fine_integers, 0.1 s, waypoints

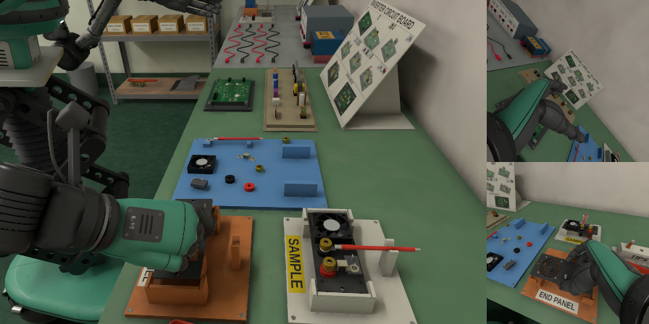R 304 -583 63, 20 54 -82, 94 -34 0, 27, tips 15 18 124, 16 75 126, 6 45 63, -10 43 56, -22 41 51. L 447 10 267, 41 -88 -21, -88 -45 13, 96, tips 15 12 123, 21 -106 124, 4 -106 125, -13 -107 122, -28 -104 102. Camera 301 -926 399, 21 80 -56, 96 -27 -3
30414,-58274,6327,-22147,-15615,-6983,2678,1468,1833,12437,1600,7537,12556,623,4486,6257,-1036,4293,5650,-2230,4132,5145,44746,989,26747,17543,-9536,12928,9600,1503,1195,12310,2112,-10563,12425,398,-10616,12531,-1257,-10692,12153,-2813,-10436,10223

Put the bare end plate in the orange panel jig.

30240,-58385,5545,-22225,-15692,-6880,1133,1644,3640,12047,1752,5754,12154,621,4482,6321,-1061,4230,5751,-2190,4114,5180,44746,1025,26783,17542,-9535,12933,9600,1502,1195,12310,2112,-10562,12425,398,-10616,12531,-1257,-10692,12153,-2813,-10436,10223
